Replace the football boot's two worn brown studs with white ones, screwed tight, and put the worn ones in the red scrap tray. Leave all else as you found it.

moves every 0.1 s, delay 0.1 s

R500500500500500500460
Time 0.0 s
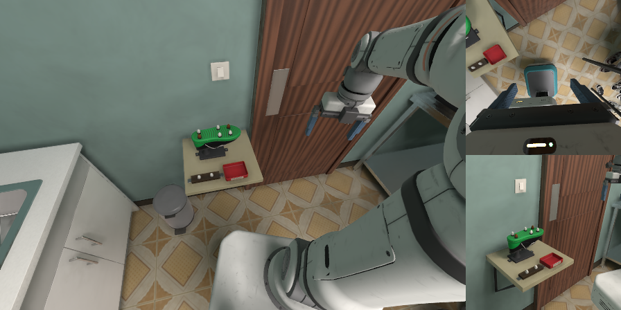C553 R568600343500600501599500485110e541513259

R495501504500504500460
R486503512499511500460
R475506522499518500460
R465509530500522500460
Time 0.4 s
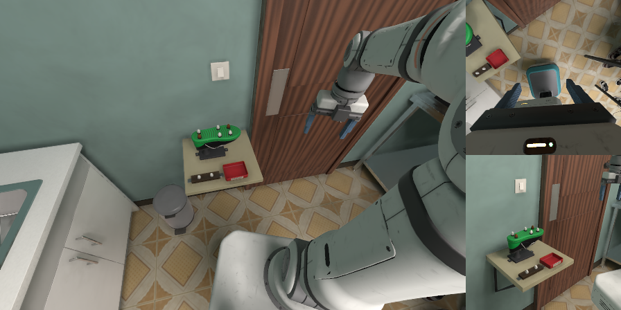C553 R564601347500600500597500475089e541513261

R460511534500525500460
R458512536500527500460
R457512537501529500462
R457512537501531500500
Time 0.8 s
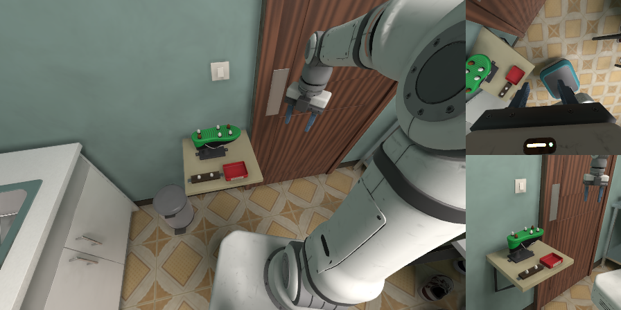C553 R547606361501600499581499441053e542515273

R458513536501532501500
R458515537501533501500
R458515536501533500500
R458516536500532500500
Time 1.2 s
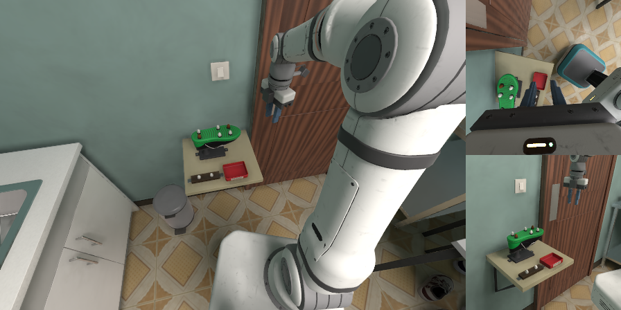C553 R529612376500600500544500410028e538518289

R459517536500531500500
R459518536501530500500
R459520535501528500500
R460522534501526501500
